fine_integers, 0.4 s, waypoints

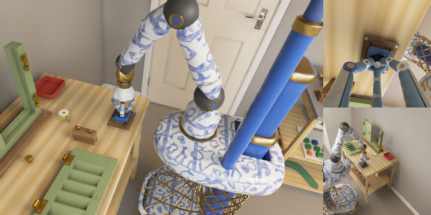R 391 -42 56, 1 0 -100, -95 30 -1, 17, tips 0 -17 147, 14 8 147, -14 8 147. Base. Camera 192 709 823, 3 -73 -68, -97 -17 14
39072,-4215,5627,-18524,25258,-15,1715,0,-1651,14713,1440,815,14742,-1448,826,14745,0,0,0

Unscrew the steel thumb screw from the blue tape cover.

39067,-4245,5608,-18603,25254,-115,6,0,-201,13979,-139,-60,13703,192,-108,13716,18,-58,-3
